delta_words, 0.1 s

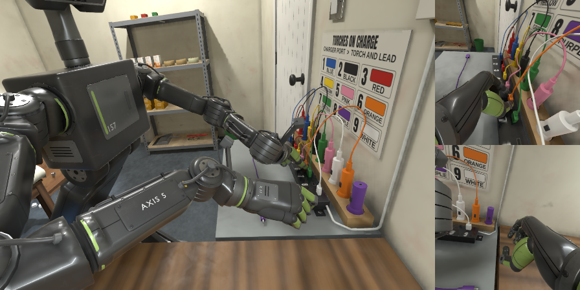R 126 351 356, 43 85 29, 88 -32 -36, 10, tips 18 29 106, 18 65 108, 7 44 74, -10 40 66, -21 39 59. L 234 393 596, 70 72 3, 4 0 -100, 2, tips 13 -36 123, 16 -60 126, 7 -45 63, -10 -43 56, -22 -42 51. Base. Camera 1241, -5 44 90, 99 11 0

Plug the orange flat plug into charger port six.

R right 1 down 1 close 1t500500500i500500500m500500500r500500500l500500500 L down 12 tipleft 1 close 2t507463480i508542475m500500500r500500500l500500500 B500500500
